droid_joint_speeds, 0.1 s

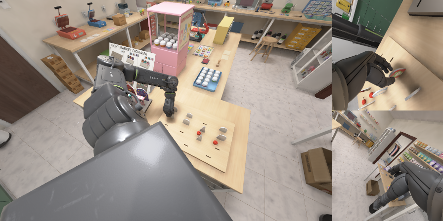R joints 12 103 15 123 78 -57 44, 480 -350 1312, 38 0 -92, 92 0 38, 81, tips 13 -10 103, 18 89 104, 3 90 105, -11 90 102, -24 88 86. L joints 25 81 -53 99 -74 75 29, 339 390 895, 31 -17 -94, 86 47 20, 16, tips 13 -23 104, 20 -51 106, 5 -53 105, -8 -34 55, -18 -33 50. Torso joints 812. Base. Head 57 54. Camera 92 62 1473, 32 50 -80, 84 -55 0

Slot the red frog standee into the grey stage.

[0.00, 0.00, 0.00, 0.00, 0.00, 0.00, 0.00, 0.00, 0.000, 0.000, 0.000, 0.000, 0.000, 0.000, 0.000, 0.000, 0.000, 0.000, 0.000, 0.000, 0.000, 0.000, 0.000, -0.01, -0.01, 0.00, -0.02, -0.01, -0.01, -0.01, 0.89, 0.000, -0.013, 0.000, 0.000, 0.019, -0.004, 0.000, 0.016, 0.000, 0.000, 0.000, 0.000, 0.000, 0.000, 0.000, 0.000, 0.000, 0.000, 0.00, 0.00, 0.00]
